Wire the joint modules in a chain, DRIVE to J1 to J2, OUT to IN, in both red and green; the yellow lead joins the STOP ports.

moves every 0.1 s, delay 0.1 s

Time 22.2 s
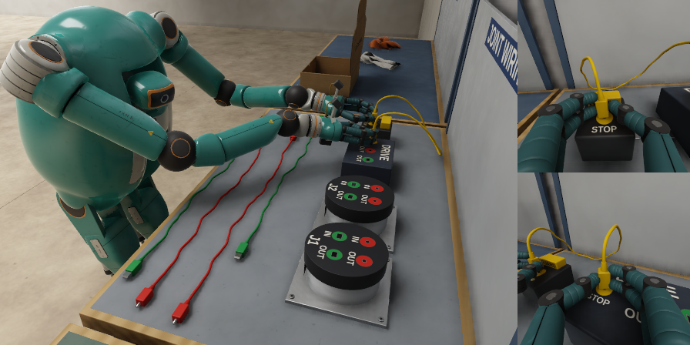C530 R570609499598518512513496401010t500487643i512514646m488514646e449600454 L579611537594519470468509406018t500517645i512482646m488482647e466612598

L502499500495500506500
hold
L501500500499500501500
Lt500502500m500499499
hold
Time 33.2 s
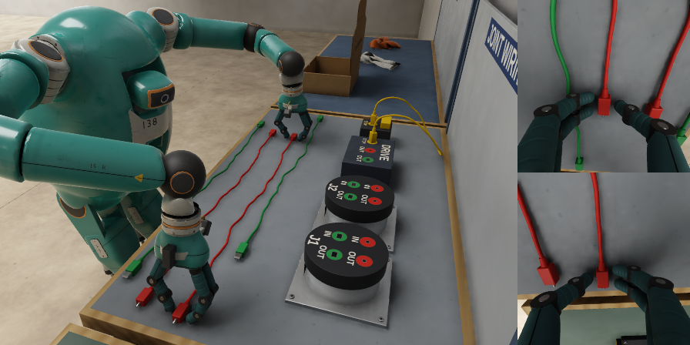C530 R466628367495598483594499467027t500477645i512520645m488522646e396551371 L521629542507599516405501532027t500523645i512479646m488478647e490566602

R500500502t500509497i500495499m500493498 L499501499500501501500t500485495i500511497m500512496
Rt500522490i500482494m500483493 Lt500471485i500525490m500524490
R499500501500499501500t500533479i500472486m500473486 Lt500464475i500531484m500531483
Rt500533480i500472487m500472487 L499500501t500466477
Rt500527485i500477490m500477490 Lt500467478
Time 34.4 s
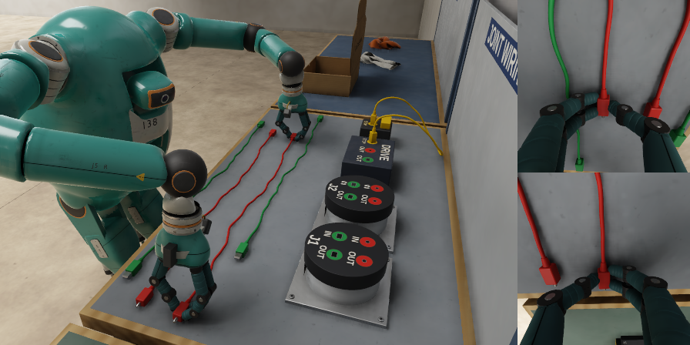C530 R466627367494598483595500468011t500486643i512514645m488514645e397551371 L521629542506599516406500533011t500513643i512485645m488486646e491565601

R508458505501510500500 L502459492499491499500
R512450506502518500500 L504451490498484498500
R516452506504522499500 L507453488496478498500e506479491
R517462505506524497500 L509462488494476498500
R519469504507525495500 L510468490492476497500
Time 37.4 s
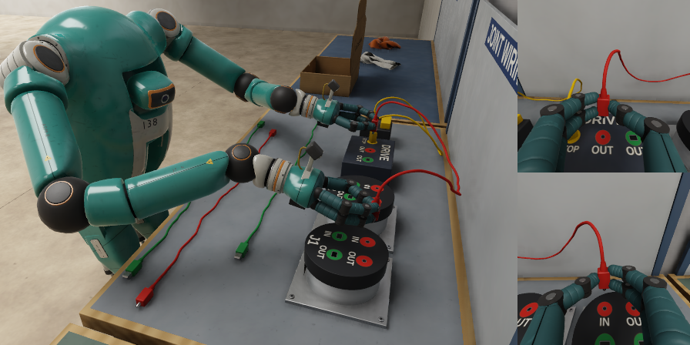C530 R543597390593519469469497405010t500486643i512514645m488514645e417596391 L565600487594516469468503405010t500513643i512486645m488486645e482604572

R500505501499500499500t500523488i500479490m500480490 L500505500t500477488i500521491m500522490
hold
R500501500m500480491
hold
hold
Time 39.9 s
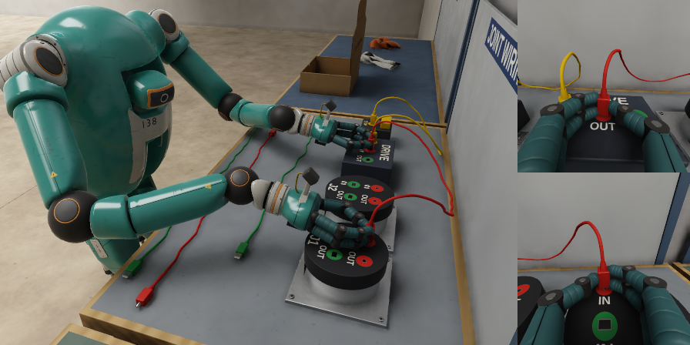C530 R543606390593520469469499405010t500486644i512514645m488514645e415603396 L565610487594517469468502405010t500513643i512486645m488486646e472615567

hold
Rt500532480
hold
hold
R501510499501501502500 L501509500501499503500
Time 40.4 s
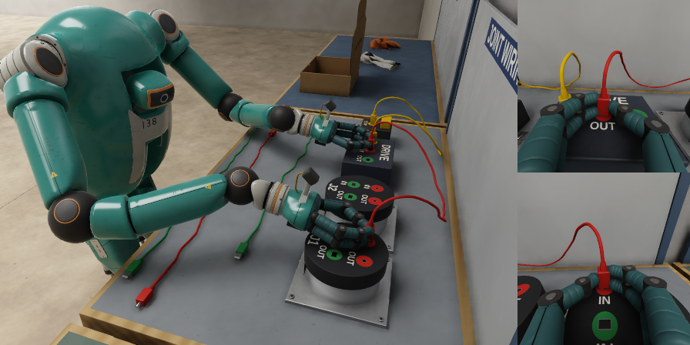C530 R543606390593520469469499405010t500486643i512514645m488514645e415603396 L565610487594517469468502405010t500513643i512486645m488486646e472615567

R502513499 L501512499
R502516499502500504500 L502514499501500504500
R501519499 L502515499501500504500
R502520498502500504500t500534477i500472485m500472485 L502516499501500504500
R502519499 L502517499501500504500t500466477i500529485m500529484
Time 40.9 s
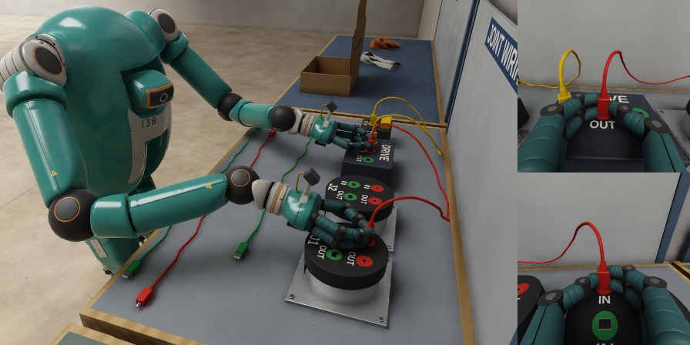C530 R543608390593521469469499405010t500487643i512514645m488514645e415603396 L565611487593518470469502405010t500513643i512486645m488486646e472615566

hold
L501516500
R502511499501501501500 L501511500500500502500
R501505499500501499500 L500506500499500499500
R501502499500500498500 L500503500498500499500
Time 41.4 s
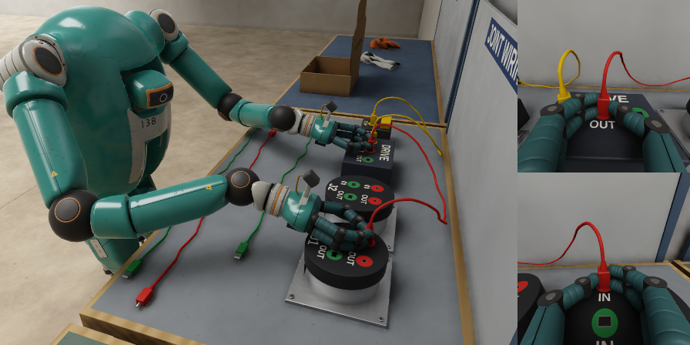C530 R543608390593520469468499405010t500487643i512514645m488514645e415605397 L565611487594517469468503405010t500513643i512486645m488486646e471616566

R501500499 L500500500499500500500
R501501499 L500502500
R501503499 L501503500500500501500
R501504499 L500504500
hold
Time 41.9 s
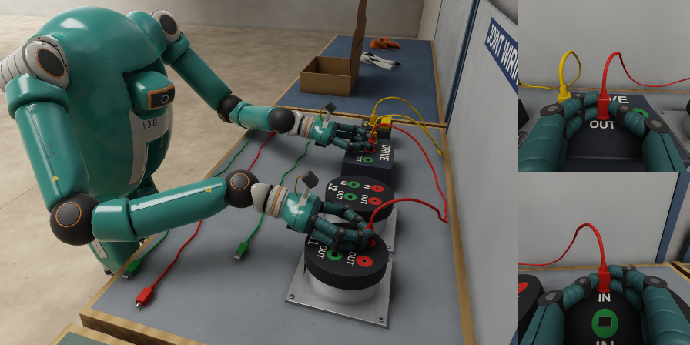C530 R543608390593519469468500405010t500487643i512514645m488514645e415605397 L565611487594516469468503405010t500513643i512486645m488486646e471616566

hold
Rt500526485i500478490m500478490 Lt500473484i500523489m500523489
Rt500510496i500492497m500492497 Lt500490496i500508497m500508497
Rt500499500i500501500m500501500 Lt500501500i500499500m500499500
Rt500498500i500502500m500502500 Lt500502500i500498500m500498500
Rt500497500i500503500m500503500 Lt500503500i500497500m500497500
Rt500497500i500503500m500503500 Lt500503500i500497500m500497500
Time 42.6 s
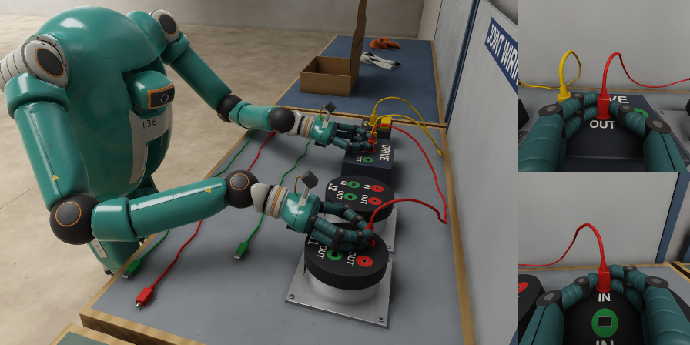C530 R543608390593519469469500405015t500484644i512516646m488516646e415605397 L565611487594516469468502405015t500516644i512483646m488484646e471616566

R501504499500500501500m500503500 Lm500496500
Rt500499500m500504501
Rm500504501 Lm500496500
hold
Rm500505501 Lm500496501
R500503499
Rm500505501 Lm500496501
hold
L501504501m500496501
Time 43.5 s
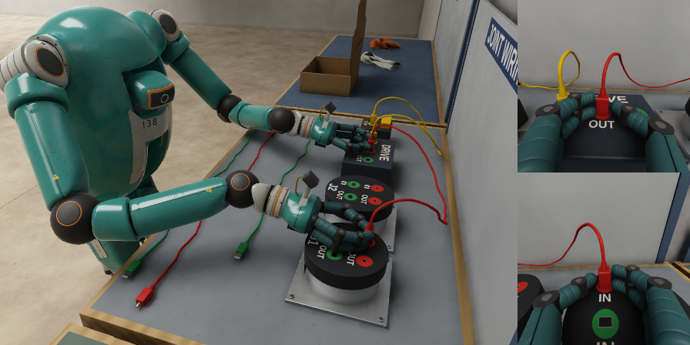C530 R543608390593519469469499405020t500482644i512519646m488519646e415605397 L565611487594516469468502405020t500518644i512481646m488482645e471616566

hold
Rm500504502
Lm500495502
Rm500504502
R498503499m500504501 L500503502
R489501502 L492502504500499502500e498501507
R477497506501500501500e481501491 L482499508
R460492513502500503500e470499485 L467494512501500505500
R448487517503500506500m500499500e464495480 L456489516503502509500
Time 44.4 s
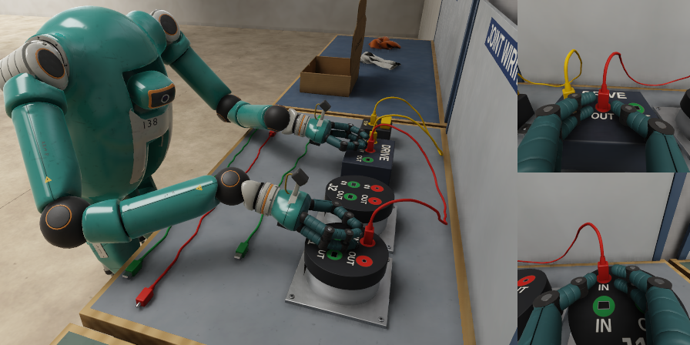C530 R533606393593521469469500405022t500482644i512519646m488522647e407605393 L557610490593520469469502405022t500518644i512481646m488477647e469618571

R445486516505500513500t500498501i500502501m500499500e470482475 L456486517505506513500t500501500i500499500m500500499
R449489512507500520500t500497501i500503501e480469471 L460488516506510516500t500503501i500498500m500501499
R457492507507497524500t500496502e487460472 L468490515507512518500t500504501
R464496502507494525500t500497501e490458474 L474494515509514518500
R468496497506490525500m500501500 L479494515509515516500i500499500
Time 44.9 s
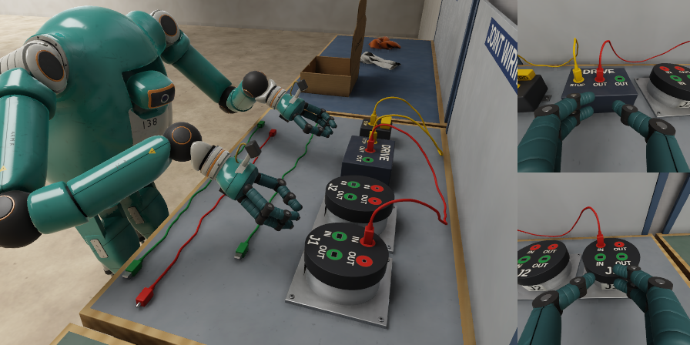C530 R508601398581554477472500404026t500478645i512521646m488521647e396590379 L537605498577548458452501413026t500522645i512479646m488478646e472611585

R471500495506487524500t500499500i500501500 L481497516510516515500t500502501i500499501
R474499493504485522500t500499500 L484495516510516514500
R476500491503484521500 L485497517510516513500
R478501490502482520500 L487498517511517512500
R480501491501481519500 L488498518512517512500
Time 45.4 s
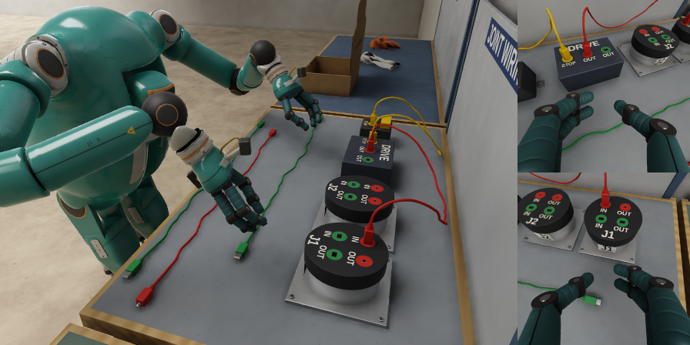C530 R493601395557582500500500400028t500477645i512522647m488522647e391571372 L527604507548573451428502431028t500523646i512478647m488478646e479599596

R481502491499481518500 L489499519513517511500
R481502491498481518500 L489500520513517510500
R481502491497480518500 L490501520513516509500
R481502491495480517500 L491501519514516508500
R481503491493481516500 L491502519515517507500
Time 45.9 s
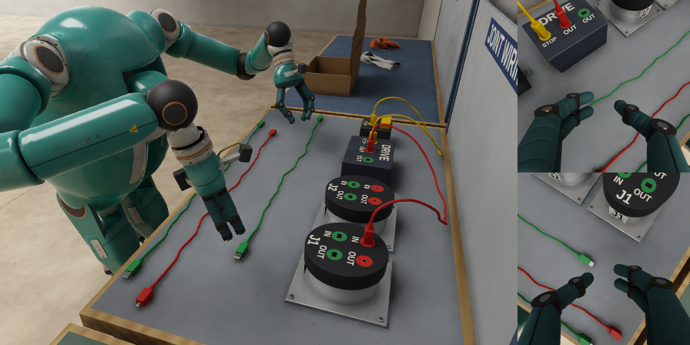C530 R482602390525596510536500407028t500477645i512522647m488522647e396565371 L521604518520590462410501457028t500524646i512478647m488478646e484588600

R481503490492481516500 L491501519516517506500e510474503
R480502491492480515500 L490501519516516505500e510466507
R480502491492480514500e506488500 L491501520516516504500e509463508
R478504491491479512500e500484498 L490502520516516503500e508465506
R477503490491478510500e493486497 L490502520516517502500e506467505
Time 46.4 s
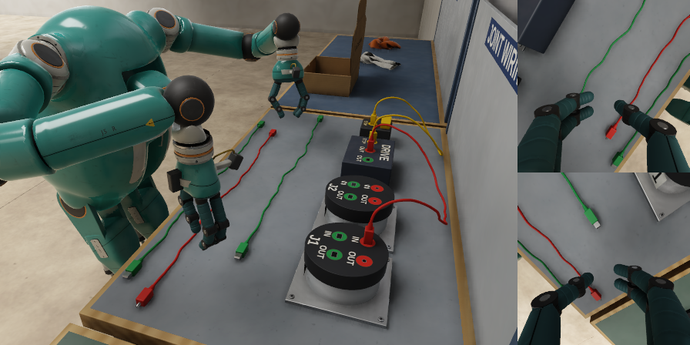C530 R471604385498600498568500427028t500477645i512522647m488522647e400559371 L515605529503599487401501486028t500524646i512478647m488478646e489571603

R474505490492477508500 L488505523516517501500e503469506
R473508489493476505500 L487509525515516500500e499474508
R468516487495476503500 L485517528514515499500e495486511
R465523486498477502500 L485524529513514499500
R470525489499484501500 L488525524509509499500
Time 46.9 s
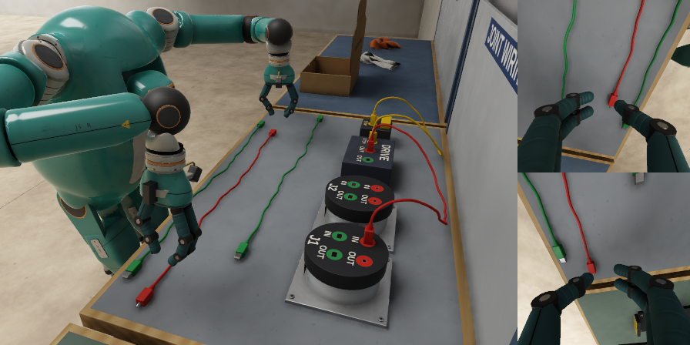C530 R455611378494598484593500463028t500477645i512522647m488522647e386553369 L507612544502599514401500516028t500524646i512478647m488478646e487560608

R479522492500491500500 L493519515504504499500
R488516495e485500500 L497513509
R493510497500499500500 L498508505
R497504499 L499504502500500500500
R500500499500500500500
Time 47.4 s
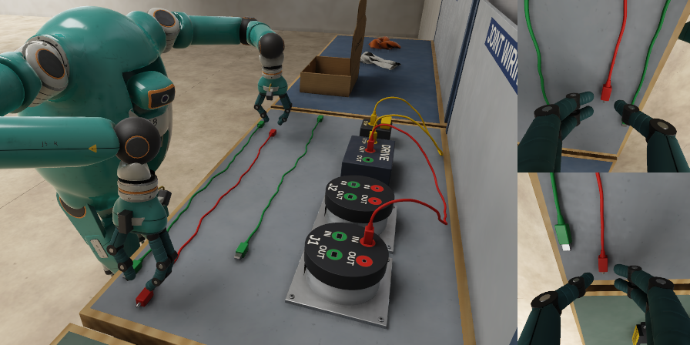C530 R448618375495598483596499471028t500477645i512522647m488522647e378551369 L505618549504598517402500520028t500524646i512478647m488478646e485562611

hold
hold
R500505501 L500503501500503500500
R500511501500501500500 L499508502500506500500
R500516502500502500500 L498513504501509500500
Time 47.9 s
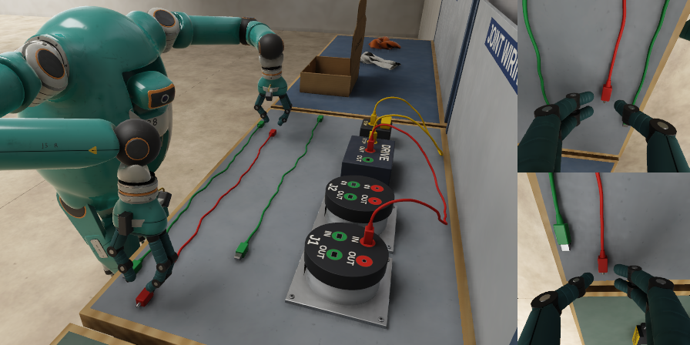C530 R448620375495598483595500470028t500477645i512522647m488522647e379552369 L505620549505599517403500524028t500524646i512478647m488478646e485563612

R500517501500502500500 L497517504501510500500
R500516502501502500500 L498520503500507500500
R500512501 L500520501
R500508501500501500500 L500515500
R500505500 L500508500
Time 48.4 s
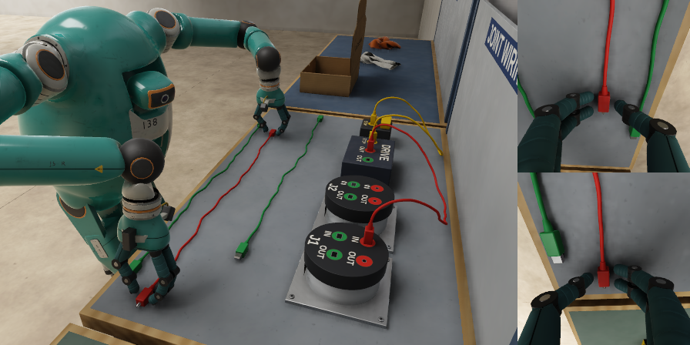C530 R448628376494599484594500467028t500477645i512522646m488522647e379557369 L504629551506598517406500534028t500524646i512478647m488478646e483566613

R500503500 L500504500
Li500499500
R500502500500500501500
Li500498501
Ri500502501
Ri500502502
